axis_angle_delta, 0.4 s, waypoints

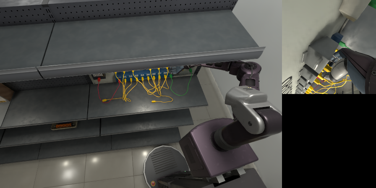R 611 -89 1252, 42 90 -5, 9 -10 -99, 27, tips 12 20 104, 16 59 106, 3 59 106, -11 59 102, -23 59 92. Base. Camera 32 276 2001, 48 -14 -87, -29 -96 -1

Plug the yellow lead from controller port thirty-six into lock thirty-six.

position: -10.0 -7.6 1.0; rotation: -0.54 -0.40 0.74 25.5; gripper: 2.6; thumb: 0.0 0.1 0.1; index: 0.1 -0.1 0.0; middle: 0.0 -0.1 0.0; ring: 0.0 0.0 0.0; little: 0.0 0.1 0.0
base: 0.0 0.0 0.0
